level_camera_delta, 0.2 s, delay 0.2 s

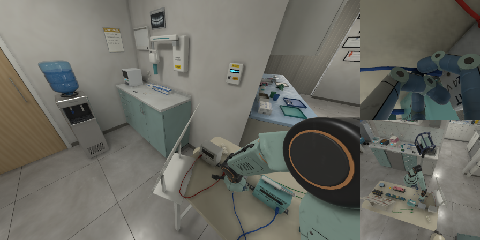R 286 634 346, 30 94 16, 68 -33 66, 14, tips 0 28 100, 8 1 128, -9 1 128. Base. Camera 1521, 0 52 85, 100 0 0

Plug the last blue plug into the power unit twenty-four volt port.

R508500507500501500486t500500500i489500493m511500492 B500500500
